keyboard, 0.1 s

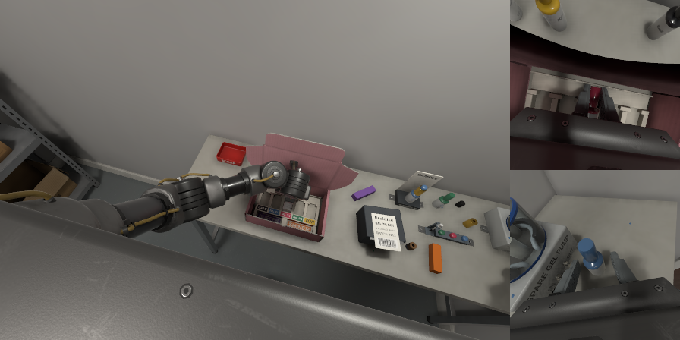R 876 766 100, 77 61 18, 23 0 -97, 56. L 135 764 388, 11 93 36, 96 0 -29, 18. Base. Head 15 58. Camera 794, 0 84 54, 100 0 0

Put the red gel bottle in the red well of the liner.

R> w1 x40 L> z12
